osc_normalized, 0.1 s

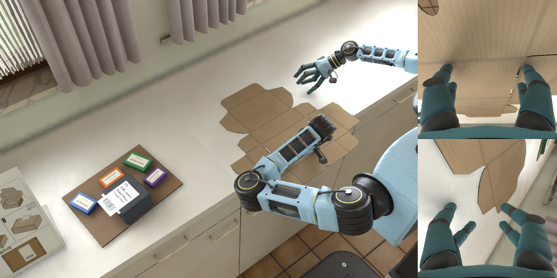R 658 -206 63, 39 68 -62, 20 60 78, 74, tips 20 -60 133, 19 30 131, -19 30 131, -19 -30 131. L 410 44 24, 33 -2 -94, 6 100 0, 112, tips 19 66 131, 19 -66 131, -19 -66 131, -19 66 131. Base. Camera -144 752 1119, 56 -34 -76, -57 -82 -5

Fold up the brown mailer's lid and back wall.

[0.014, -0.005, -0.006, 0.006, 0.005, -0.005, 0.51, 0.001, 0.097, 0.004, 0.000, -0.107, -0.051, 0.000, -0.107, -0.051, 0.000, 0.109, -0.051, 0.007, -0.003, -0.022, 0.000, 0.000, 0.000, -1.00, 0.000, 0.000, 0.000, 0.000, 0.000, 0.000, 0.000, 0.000, 0.000, 0.000, 0.000, 0.000, 0.000, 0.000, 0.000]
